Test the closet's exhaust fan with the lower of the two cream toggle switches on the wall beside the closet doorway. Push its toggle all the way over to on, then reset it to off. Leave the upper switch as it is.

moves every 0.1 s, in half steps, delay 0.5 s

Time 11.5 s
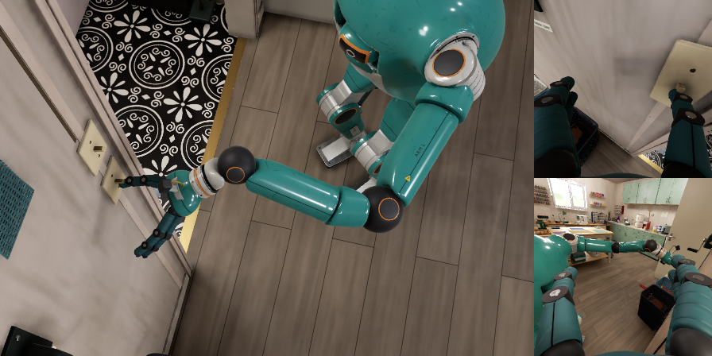C569 R457771468559507419421485441126t500425646i512574647m488574647e454829542 L432810348414540469466501594126t500575646i512426647m488426647e551813355

L507468496
L487468497
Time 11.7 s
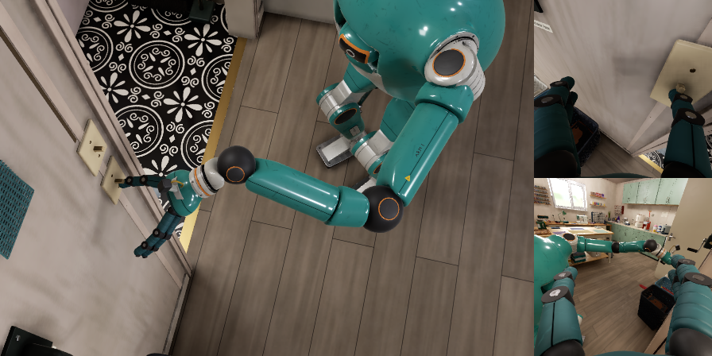C569 R457771468559507419421485441126t500425646i512574647m488574647e454828542 L432810348414540469466501594126t500575646i512426647m488426647e551813355

L473480501500500500500
L470494504
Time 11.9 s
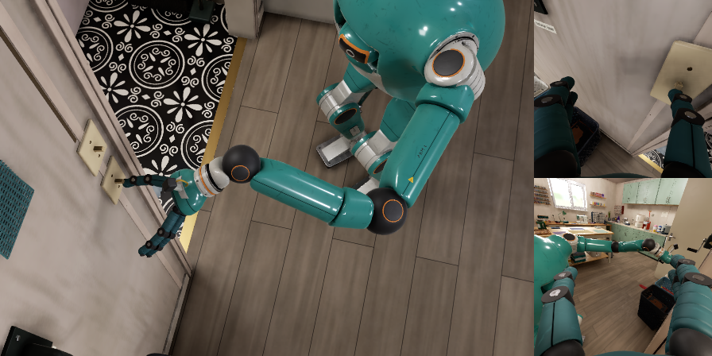C569 R457771468559507419421485441126t500425646i512574647m488574647e454828542 L435809349413539469466501594126t500575646i512426647m488426647e553813354

L480508501
L490518501
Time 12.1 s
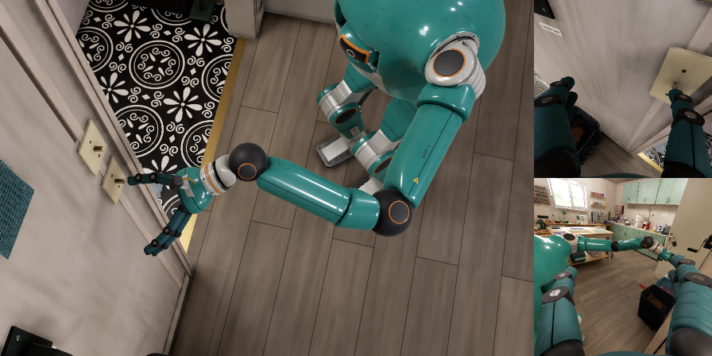C569 R457771468559507419421485441126t500425646i512574647m488574647e454828542 L437805348413539469466500594126t500575646i512426647m488426647e555811353

L498526499
L500528500
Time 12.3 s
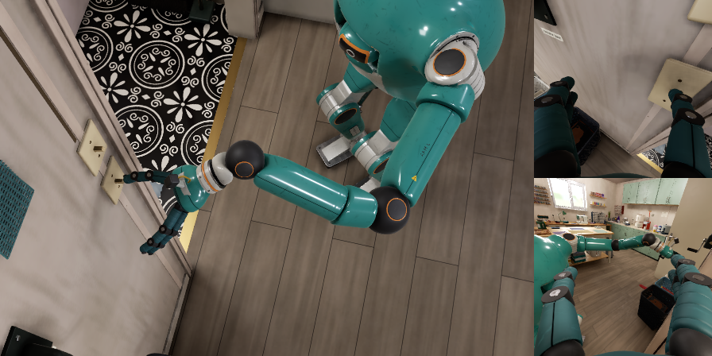C569 R457771468559507419421485441126t500425646i512574647m488574647e454829542 L435802348413539469466500594126t500575646i512426647m488426647e554809353

L502528499
L500528500
